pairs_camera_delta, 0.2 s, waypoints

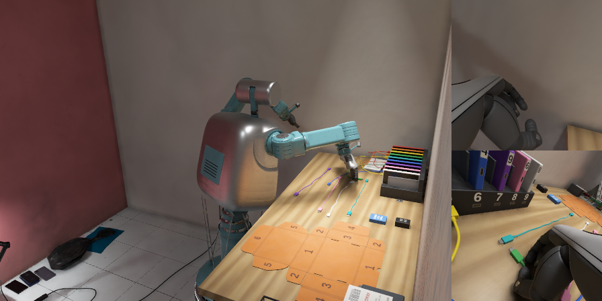R 661 151 1875, 28 91 30, -9 34 -94, 3, tips 18 33 106, 18 60 108, 6 43 72. L 418 -139 2144, 65 68 34, 13 33 -93, 10, tips 17 -29 106, 17 -65 108, 6 -43 74. Base. Camera 804, -5 -94 -34

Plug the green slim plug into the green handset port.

R: grip=+2 thumb thumb_x=+0 thumb_y=-1 thumb_z=+0 index index_x=-1 index_y=+1 index_z=+0 middle middle_x=+0 middle_y=+0 middle_z=+2 | L: position x=+0 y=+0 z=+0 grip=+1 thumb thumb_x=+0 thumb_y=+0 thumb_z=+0 index index_x=+0 index_y=+0 index_z=+1 middle middle_x=+0 middle_y=+0 middle_z=+0 | base forward=+0 left=+0 turn_left=+0.0
